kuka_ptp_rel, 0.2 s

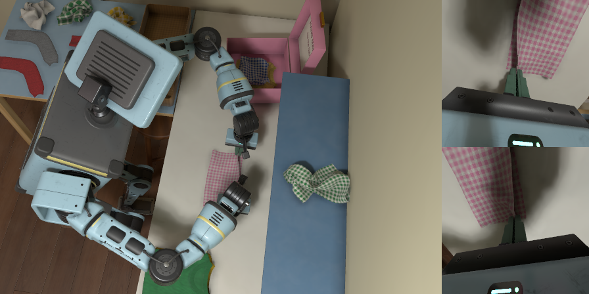R joints 110 29 -89 90 89 -86 -30, 528 -120 818, -10 7 -99, 100 0 -10, 2. L joints 123 27 -107 89 99 -74 -30, 530 115 819, -9 -6 -99, -100 1 9, 2. Torso joints 366. Base. Camera 578 -639 2399, -7 43 -90, 99 13 -1

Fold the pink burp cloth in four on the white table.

R: PTP_REL {A1 -0.25, A2 -0.33, A3 -0.04, A4 -0.78, A5 -0.03, A6 0.05, A7 -0.44}
R: GRIP(0.0)
L: PTP_REL {A1 -0.42, A2 -0.31, A3 0.04, A4 -0.93, A5 0.14, A6 -0.07, A7 -0.58}
L: GRIP(0.0)
